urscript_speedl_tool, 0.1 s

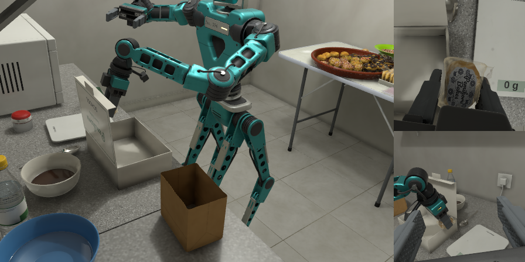R -256 311 1338, -27 7 -96, -96 -13 26, 94. L -262 530 1055, -33 94 -13, -38 0 92, 47. Camera 647, 2 49 87, 100 -5 0

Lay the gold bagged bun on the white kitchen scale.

speedl(in_tool([0.000, 0.000, 0.000, 0.00, 0.00, 0.00]), a=5) # right
rq_move(0) # right
speedl(in_tool([0.096, 0.189, 0.097, -0.10, 0.01, 0.32]), a=5) # left
rq_move(133) # left
